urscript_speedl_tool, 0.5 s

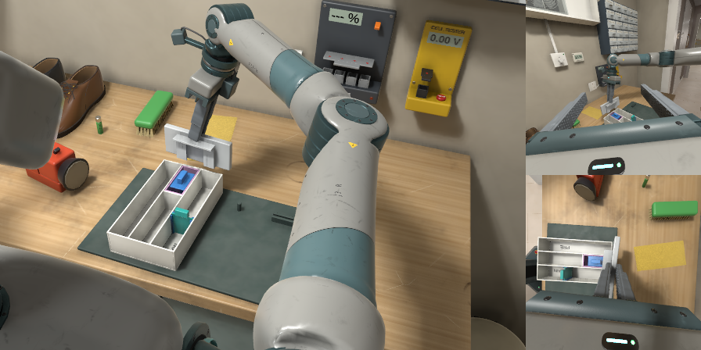R -106 652 915, -26 96 8, 39 3 92, 13. L -387 444 721, 89 7 45, 45 -3 -89, 128. Base. Camera 806, 3 64 77, 100 -5 0

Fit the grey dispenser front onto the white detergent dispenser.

speedl(in_tool([0.008, 0.008, 0.018, 0.02, 0.00, -0.07]), a=5) # right
rq_move(255) # right
speedl(in_tool([0.000, 0.000, 0.000, 0.00, 0.00, 0.00]), a=5) # left
rq_move(0) # left
set_base([0.000, 0.000, 0.000])
